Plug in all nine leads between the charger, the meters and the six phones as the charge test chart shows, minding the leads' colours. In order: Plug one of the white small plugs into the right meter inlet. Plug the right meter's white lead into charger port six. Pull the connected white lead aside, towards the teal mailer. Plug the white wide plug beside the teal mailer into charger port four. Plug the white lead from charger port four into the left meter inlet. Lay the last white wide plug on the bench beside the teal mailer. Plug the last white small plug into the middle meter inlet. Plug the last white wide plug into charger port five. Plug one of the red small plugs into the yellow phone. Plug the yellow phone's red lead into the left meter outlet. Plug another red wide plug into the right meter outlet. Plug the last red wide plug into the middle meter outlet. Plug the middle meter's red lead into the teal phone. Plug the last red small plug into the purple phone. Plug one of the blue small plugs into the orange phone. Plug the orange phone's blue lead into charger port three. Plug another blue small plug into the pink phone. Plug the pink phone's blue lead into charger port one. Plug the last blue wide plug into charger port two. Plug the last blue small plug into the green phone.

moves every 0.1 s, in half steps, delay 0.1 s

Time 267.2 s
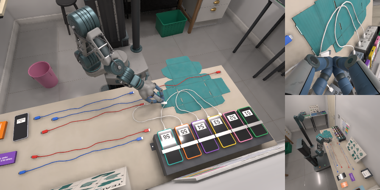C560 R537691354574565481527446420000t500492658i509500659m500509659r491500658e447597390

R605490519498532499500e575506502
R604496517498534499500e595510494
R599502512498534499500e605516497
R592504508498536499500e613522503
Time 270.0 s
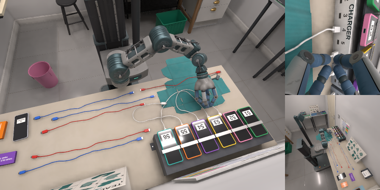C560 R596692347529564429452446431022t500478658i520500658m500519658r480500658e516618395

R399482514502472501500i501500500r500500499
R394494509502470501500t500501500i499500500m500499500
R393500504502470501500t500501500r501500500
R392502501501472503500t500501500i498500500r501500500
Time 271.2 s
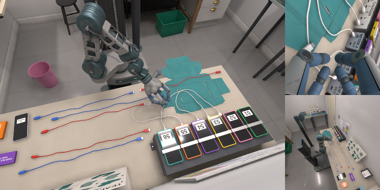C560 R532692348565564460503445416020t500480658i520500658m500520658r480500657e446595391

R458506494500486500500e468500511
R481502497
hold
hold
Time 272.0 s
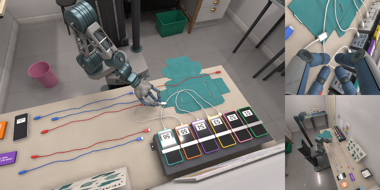C560 R525693348571563468512445418020t500480658i520500658m500520658r480500657e443595390

R513508505491470487500e517522462
R511506505489468486500e515528449
R514508503489468486500e512536441
R511506501493474487500e506530452
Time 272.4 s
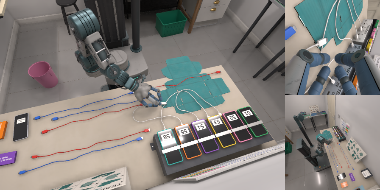C560 R528695349581555480524438425020t500480658i520500658m500520658r480500657e446600381

R508504502496482491500
R504502502498490495500
R502502501499496497500
hold
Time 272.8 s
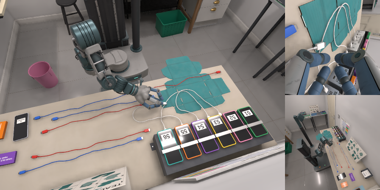C560 R530696349586550488528434430020t500480658i520500658m500520658r480500657e446604376

hold
hold
R504518513t500503499i496500498m500496498r503500499
R509534527501500503500t500510495i484500492m500485493r514500493e520520497
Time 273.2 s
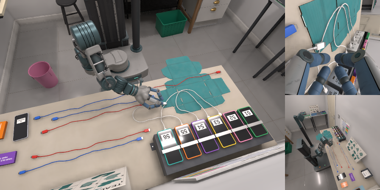C560 R530696350586550488528434430020t500480658i520500658m500520658r480500657e447604376

R512542526t500503499i494500498m500495498r505500498e525520495
R511536519t500509495i485500492m500486492r514500492e525520490
R506528510t500497503i505500504m500505504r496500504e519516489
R503520504t500503499i495500498m500495498r505500498
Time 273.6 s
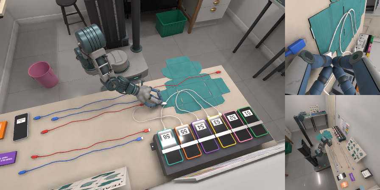C560 R532704355585551488529435430005t500488654i510500654m500511654r489500653e452608374

R500512500t500497501i502500501m500501501r497500501
R500510500t500496502i504500502m500503502r496500502
R500510500
R500510500t500500503i499500502m500499502r500500503
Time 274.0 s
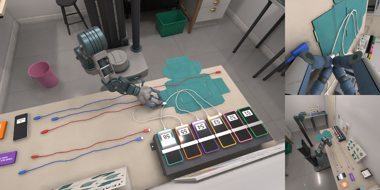C560 R532705355585551488529436429008t500487656i514500656m500514656r486500656e452609374

Rt500502501m500497501r502500501
Rt500504500i496500500m500495500r504500500
Rt500505500i495500500m500495500r505500500
Rt500505500i494500500m500494500r505500500
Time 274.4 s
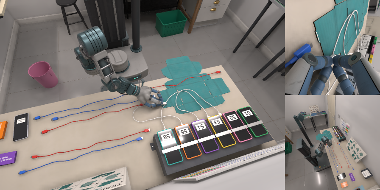C560 R532706355585552489530436429004t500490657i513500658m500512658r486500658e452609373

Rm500494500r506500500
Ri493500499m500494499r507500499
Rt500508496i488500494m500489494r510500495
Rt500516491i477500486m500477486r521500487
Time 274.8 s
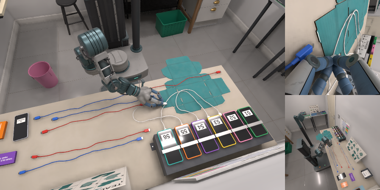C560 R532706355585551488529435430001t500491659i512500660m500511660r489500659e453610373

Ri476500486r521500487
Rt500517490i475500484m500476484r522500485
Rm500476485r522500486
Ri474500484m500475484r523500485
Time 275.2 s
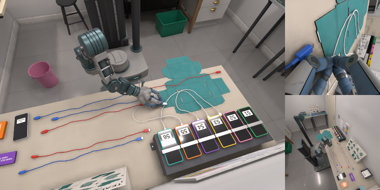C560 R532706355585551488529435430000t500492658i510500659m500509659r490500658e453610373

Rt500518490i474500483r524500485
Rt500518489i473500482m500474483r525500484
Rt500519489i472500482m500473482r526500483
Rt500520488i471500481r527500482
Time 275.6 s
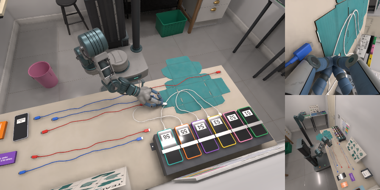C560 R532706355585551488529435430000t500492658i510500659m500509659r490500658e453610373

Ri471500480m500472481
Rt500521487i470500479m500471480r528500481
Ri469500479m500470479r529500480
Rt500522486i468500478r530500479
Ri468500477m500469478
Ri467500477m500468477r531500478
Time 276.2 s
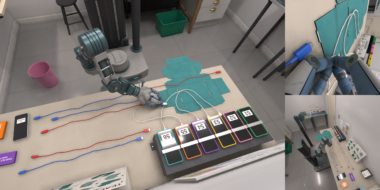C560 R532706355585551488529435430000t500492658i510500659m500509659r490500658e453610373

R493496501t500523485i466500476m500467476r532500477
R486492502501500503500i465500474m500467475r533500476
R477492502504500506500t500524484m500466474
R474494503505500512500t500525484i464500473r534500475e476482526
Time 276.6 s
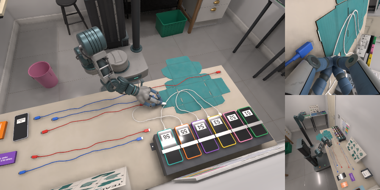C560 R530705355584553488530436430000t500492658i510500659m500509658r490500658e450608374

R470498501508500515500t500525483i463500472m500465473r535500474e472480533
R470498501509500518500t500527482i461500470m500463471r537500472e477482529
R475502501508500515500t500528480i460500467m500461468r539500469e484486519
R482504500505500512500t500530478i458500464m500459465r541500466
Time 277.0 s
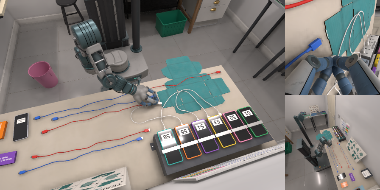C560 R524705355578562492537443426000t500492658i510500659m500508658r490500658e445604380

R486508502r541500465
R490508502t500529479r541500466
R496506500t500519486i470500477m500471477r529500478
Rt500500495i493500492m500495493r507500493
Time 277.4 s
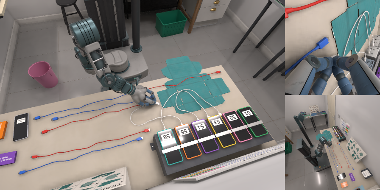C560 R521706356576564492538445426000t500492658i510500659m500508658r490500658e445604380

Rt500488500i509500499m500511499r491500499
Rt500488501i510500500m500512500r490500500
Ri508500501
Rm500505501
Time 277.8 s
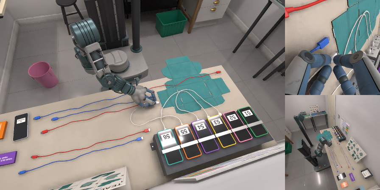C560 R521706356576564492538445426018t500481657i518500658m500519657r482500657e445604380

Rt500498500i502500500
Rt500498500
Rr498500500
R500498500i499500500m500499500r499500501
R498490499
R496480498
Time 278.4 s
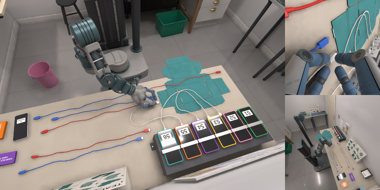C560 R521706356576564492538445425021t500479657i520500658m500520658r480500658e444603381

R492466489t500501501r501500500
R487458482t500501500
R483456476
R483462476
